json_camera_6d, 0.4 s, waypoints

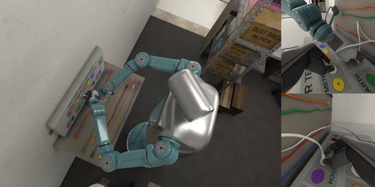R -383 49 1313, -79 -1 61, -34 84 -42, 0, tips 14 40 123, 24 57 125, 6 46 63. L -359 15 1215, -82 -4 58, -33 85 -42, 0, tips 15 -36 125, 16 -58 126, 7 -45 63. Base. Camera 1346, 14 -40 -91
{"right": {"position": [-0.383, 0.049, 1.313], "rotation": [0.507, 0.544, 0.668, -0.343, 0.839, -0.423], "gripper": 0.000, "thumb": [0.014, 0.040, 0.123], "index": [0.024, 0.057, 0.125], "middle": [0.006, 0.046, 0.063]}, "left": {"position": [-0.359, 0.015, 1.215], "rotation": [0.474, 0.531, 0.703, -0.331, 0.847, -0.416], "gripper": 0.000, "thumb": [0.015, -0.036, 0.125], "index": [0.016, -0.058, 0.126], "middle": [0.007, -0.045, 0.063]}, "base": [0.000, 0.000, 0.000]}

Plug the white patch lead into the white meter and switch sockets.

{"right": {"position": [-0.386, 0.047, 1.315], "rotation": [0.508, 0.543, 0.669, -0.343, 0.840, -0.421], "gripper": 0.000, "thumb": [0.021, 0.057, 0.116], "index": [0.020, 0.036, 0.115], "middle": [0.006, 0.046, 0.062]}, "left": {"position": [-0.351, 0.018, 1.214], "rotation": [0.474, 0.531, 0.703, -0.331, 0.847, -0.416], "gripper": 0.000, "thumb": [0.016, -0.049, 0.120], "index": [0.018, -0.046, 0.123], "middle": [0.006, -0.045, 0.063]}, "base": [0.000, 0.000, 0.000]}
